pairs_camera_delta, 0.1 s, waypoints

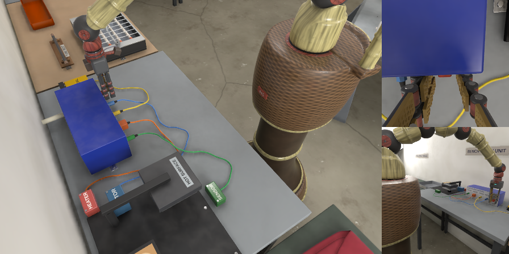R -342 -146 1090, 1 64 77, -52 -66 55, 33. Base. Camera 802, -1 -64 -77

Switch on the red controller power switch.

position x=+1 y=-1 z=-1 rotation rx=-0.1 ry=-0.1 rz=+0.3 grip=-17 | base forward=+1 left=+0 turn_left=+0.0
